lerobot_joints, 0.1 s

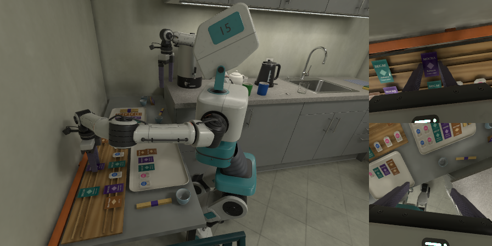R joints 152 29 -123 88 -39 97 -134, 404 -175 331, 0 0 -100, 0 -100 0, 128. L joints 102 39 -114 69 -75 78 -123, 570 309 28, 0 0 -100, 51 -86 0, 46. Torso joints 231. Base. Camera -18 832 650, 25 -84 -48, -95 -31 5
{"right_j1.pos": 152.1, "right_j2.pos": 29.5, "right_j3.pos": -123.3, "right_j4.pos": 88.4, "right_j5.pos": -39.4, "right_j6.pos": 97.3, "right_j7.pos": -133.9, "right_grip.pos": 100, "left_j1.pos": 102.4, "left_j2.pos": 39.3, "left_j3.pos": -114.1, "left_j4.pos": 69.4, "left_j5.pos": -75.1, "left_j6.pos": 78.5, "left_j7.pos": -122.8, "left_grip.pos": 36, "t1.pos": 230.9, "forward.pos": 0.0, "left.pos": 0.0, "turn_left.pos": 0.0}

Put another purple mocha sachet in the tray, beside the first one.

{"right_j1.pos": 152.1, "right_j2.pos": 29.5, "right_j3.pos": -123.3, "right_j4.pos": 88.4, "right_j5.pos": -39.4, "right_j6.pos": 97.3, "right_j7.pos": -134.0, "right_grip.pos": 100, "left_j1.pos": 102.3, "left_j2.pos": 39.3, "left_j3.pos": -114.0, "left_j4.pos": 69.4, "left_j5.pos": -75.1, "left_j6.pos": 78.4, "left_j7.pos": -122.8, "left_grip.pos": 33, "t1.pos": 230.8, "forward.pos": -0.1, "left.pos": 0.0, "turn_left.pos": 0.0}
